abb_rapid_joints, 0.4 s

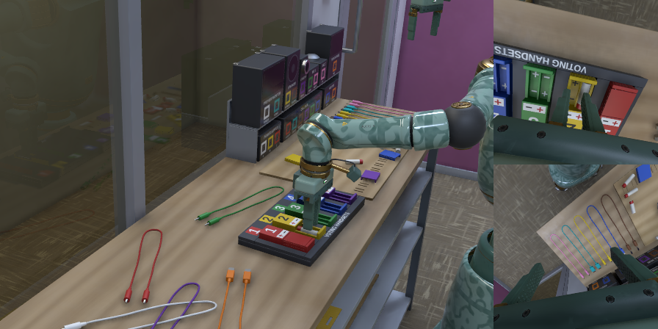R joints 140 38 -104 99 -99 118 -151, 479 -185 1109, 0 0 -100, 19 98 0, 110. L joints 109 103 -107 83 118 -94 19, 306 677 844, 0 1 -100, -17 98 1, 19. Torso joints 243. Base. Camera -379 1810 1555, 56 -73 -40, -78 -62 4
T_ROB_R: MoveAbsJ [139.7,38.5,-104.4,98.6,-99.3,117.5,-150.8], vmax, fine, tool0;
T_ROB_R: g_MoveTo 110.0;
T_ROB_L: MoveAbsJ [108.6,103.3,-107.4,83.3,117.5,-94.3,18.6], vmax, fine, tool0;
T_ROB_L: g_MoveTo 19.3;
Set_torso [242.8];
Set_base [0.0,0.0,0.0];

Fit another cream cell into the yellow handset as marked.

T_ROB_R: MoveAbsJ [139.7,38.4,-104.4,98.5,-99.3,117.6,-150.9], vmax, fine, tool0;
T_ROB_L: MoveAbsJ [107.6,104.3,-103.2,90.4,118.8,-98.9,28.7], vmax, fine, tool0;
T_ROB_L: g_MoveTo 18.8;
Set_base [0.0,-0.1,0.0];
